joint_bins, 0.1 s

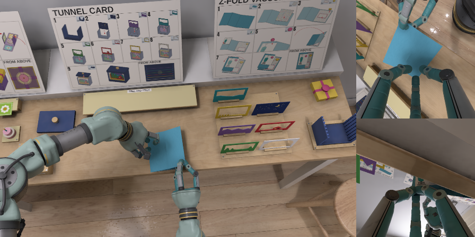R joints 33 15 -72 83 -53 -49 34, 609 33 40, 93 36 2, -36 92 13, 0, tips 0 -5 146, 6 3 146, -7 5 146. L joints 91 31 -114 71 129 -56 39, 636 156 78, 17 -37 -91, -98 6 -20, 18, tips 0 17 147, 15 -9 147, -14 -8 146. Torso joints 374. Base. Camera 341 -24 1081, 38 10 -92, 27 -96 0

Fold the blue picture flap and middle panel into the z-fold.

129 129 126 130 130 126 118 19 128 128 128 128 128 128 128 128 128 132 129 129 131 129 125 131 33 128 128 128 128 128 128 128 128 128 128 128 128 128
